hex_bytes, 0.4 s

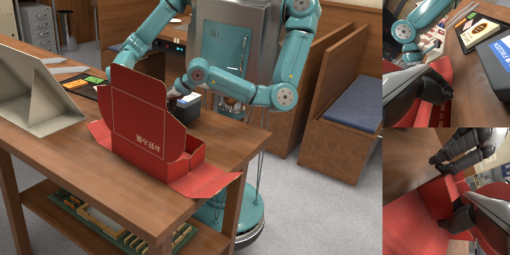R -165 610 995, -21 93 -30, 78 -3 -63, 0, tips 15 38 124, 21 50 125, 3 50 125. L -57 570 1073, -1 100 0, 99 1 -13, 0, tips 15 -42 124, 21 -52 125, 4 -49 125. Base. Camera 630, 3 48 87, 100 -6 0

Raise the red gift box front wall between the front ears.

8117FC8017EA4B5804FF1800800800800800800800800800800800800800800800FFF800800800800800800800800800800800800
